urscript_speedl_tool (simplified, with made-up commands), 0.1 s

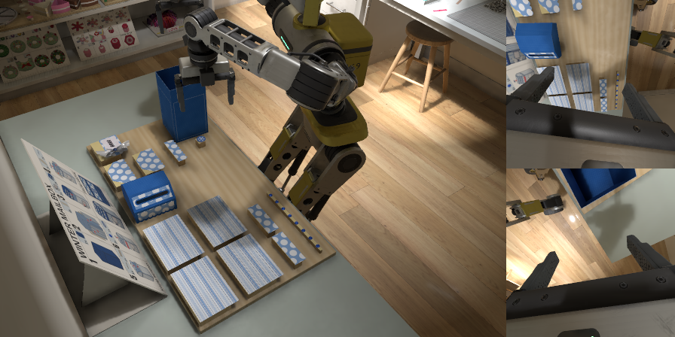R -207 705 1345, 1 100 0, -97 1 -26, 110. L -103 704 958, 0 100 0, 97 0 26, 110. Base. Camera 1018, 1 70 72, 100 -2 0

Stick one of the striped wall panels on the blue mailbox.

right: speedl(in_tool([0.000, 0.000, 0.000, 0.00, 0.00, 0.00]), a=5)
right: rq_move(0)
left: speedl(in_tool([0.000, 0.000, 0.000, 0.00, 0.00, 0.00]), a=5)
left: rq_move(0)
set_base([0.004, 0.000, 0.04])
